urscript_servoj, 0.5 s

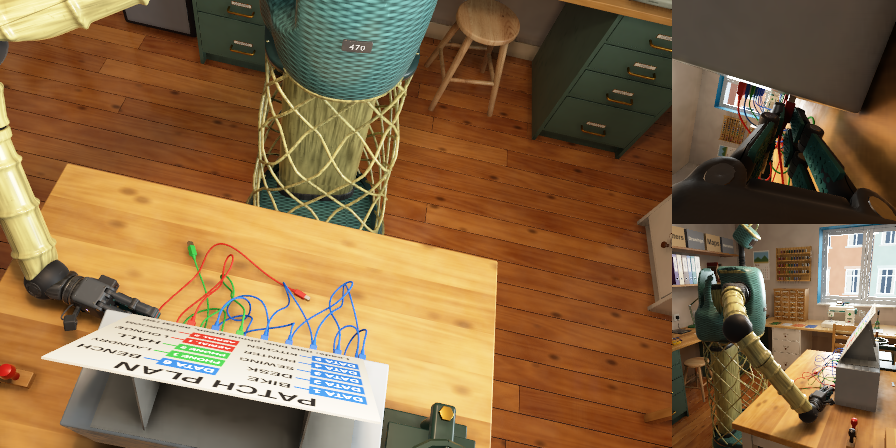R joints 74 66 51 83 34 -67 -61, 653 -405 60, 36 93 0, 0 0 -100, 11. Torso joints 789. Base. Camera 1023 -142 1146, -49 11 -86, 1 99 12
servoj([1.2923, 1.1486, 0.8906, 1.4497, 0.5938, -1.1700, -1.0680])
rq_move(230)
set_torso([0.789])
set_base([0.000, 0.000, 0.0000])

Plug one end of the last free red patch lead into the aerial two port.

servoj([1.2914, 1.1378, 0.8944, 1.4317, 0.6019, -1.1735, -1.0627])
rq_move(254)
